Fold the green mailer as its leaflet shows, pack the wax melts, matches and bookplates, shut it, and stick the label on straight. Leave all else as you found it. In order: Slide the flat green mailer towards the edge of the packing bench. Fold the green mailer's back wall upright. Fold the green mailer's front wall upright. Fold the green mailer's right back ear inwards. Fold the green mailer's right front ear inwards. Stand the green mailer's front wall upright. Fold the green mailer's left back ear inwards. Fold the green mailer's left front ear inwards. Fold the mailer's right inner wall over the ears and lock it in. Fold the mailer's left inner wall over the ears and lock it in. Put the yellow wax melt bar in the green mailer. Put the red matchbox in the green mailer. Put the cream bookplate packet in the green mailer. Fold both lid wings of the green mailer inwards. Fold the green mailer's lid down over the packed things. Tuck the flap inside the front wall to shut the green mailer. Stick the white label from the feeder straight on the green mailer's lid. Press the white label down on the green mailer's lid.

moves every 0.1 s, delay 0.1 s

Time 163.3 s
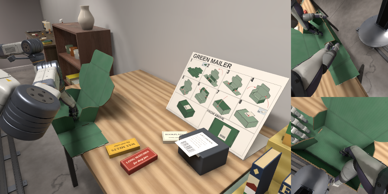C526 R406613435452587489568544558096t515492623i521604625m504604626r488605622l472602604e437557346 L369607487486593535441464572031t555396574i528354589m504347601r483355597l460377585e289563513

L482507502495491496500
Rr498502500 L483506502495492496500
R498508497498499504500m501503499 L489504502497495498500i500502503
Li500501502
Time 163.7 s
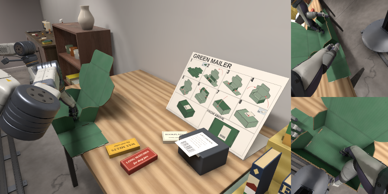C526 R406613435452587489568544558096t515492623i521604625m504604626r488605622l472602604e437557346 L361609488488595527431472567030t555396574i527356595m504347601r483355597l460377585e276560513

Rm501503499 L502501500
L502501500500500500500
hold
hold
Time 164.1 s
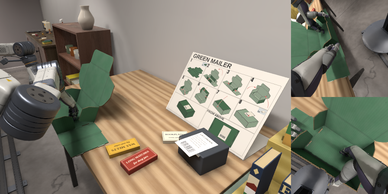C526 R406613435453587489568544558096t515492623i521604625m505606625r488606622l472602604e437557346 L361609488488595527430472566030t555396574i527356597m504347601r483355597l460377585e274559513

Rm499501500
Rr498501500
Rm499500501
hold
hold
hold
Rr499501500
Rm499500500
hold
hold
Rm499499501
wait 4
Rr500501500
hold
hold
R498508497t499502501
hold
Rm499499501
Rt499503500r500502500
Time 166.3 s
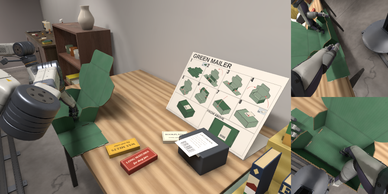C526 R406613435452587489568544559096t515491623i521604625m504605625r487605622l472602604e437557345 L361609488488595527430472566030t555396574i527356597m504347601r483355597l460377585e274559513

hold
L502500502498501499500
L505500509492503497500
L508499516487505494500
L510498520484506493500
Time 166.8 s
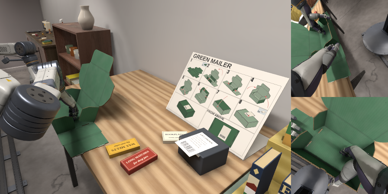C526 R406613435452587489568544559096t516492623i521604625m504605625r487605622l472602604e437557345 L362609489491597521432479570030t555396574i527356597m504347601r483355597l460377585e273558513

L511498519483507492500
Rt498502501 L513498516483507492500
Rm498499500 L516500511483506493500
L522502502483505494500
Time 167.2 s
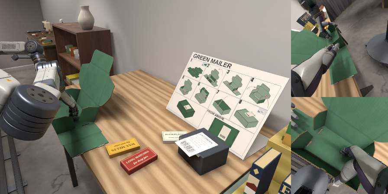C526 R406613435452587489568544559096t516492623i521604625m504605625r487605622l472602604e437557345 L367608495503600498438504578030t555396574i527356597m504347601r483355597l460377585e272557514

L528504494483505495500
Rr500502499 L533506487482505496500
L535507482482504497500
L537508479482504497500
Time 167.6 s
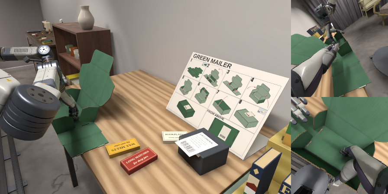C526 R406613435452587489568545558096t515491623i521604625m503604625r488605621l472602604e437557346 L378610491509596473444527578030t555396574i527356597m504347601r483355597l460377585e283564511

Rm501500500 L536508479482504497500
L533509480484503498500
Rr499502500 L528511481486503499500
Rm501501501 L520514484491502500500
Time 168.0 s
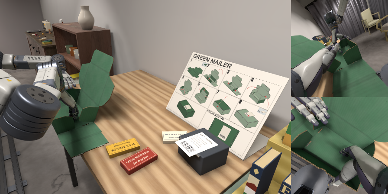C526 R406613435452587489568545558096t516491623i521604625m503603625r488605621l472602604e437557346 L392612482510586450449547572030t555396574i527356597m504347601r483355597l460377585e299572505

Rr499502501 L512516488494501503500
Rt498503500 L504515493495500506500
L499511495496500507500
Rm501502500r498502500 L495507496498500506500
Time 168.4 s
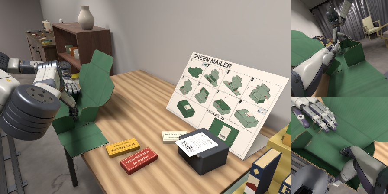C526 R406613435452587489568545558096t515492623i521604625m504603626r488605622l472602604e437557346 L396618477506581442448552568030t555396574i527356597m504347601r483355597l460377585e309575500

L492505494l500499499
L490506493499500502500
Rr498501500 L489507493l499501500
L490508494500500502500l499502502
